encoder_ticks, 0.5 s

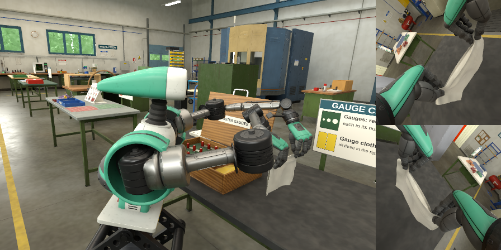R joints 110 1 -86 84 -115 101 -82, 503 105 205, 0 1 -100, 94 -33 0, 0, tips 14 33 123, 23 47 125, 3 49 127, -13 47 122, -27 48 110. L joints 113 43 -97 65 120 -70 -53, 629 218 206, 10 8 -99, -33 94 5, 0, tips 15 -37 126, 23 -51 126, 4 -49 127, -13 -47 122, -28 -49 110. Torso joints 229. Base. Camera 193 -772 573, -4 97 -25, 100 5 3
3298,2063,1064,3009,737,3201,1116,0,14,33,123,23,47,125,3,49,127,-13,47,122,-27,48,110,3328,2538,950,2789,3419,1246,1440,0,15,-37,126,23,-51,126,4,-49,127,-13,-47,122,-28,-49,110,229,0,0,2048

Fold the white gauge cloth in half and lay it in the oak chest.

3412,2001,1051,2927,842,3173,1063,0,18,59,113,19,33,117,5,39,121,-13,48,122,-27,48,110,3399,2578,955,2801,3396,1183,1430,0,19,-70,110,19,-32,117,5,-39,121,-13,-47,122,-28,-49,110,227,0,0,2048
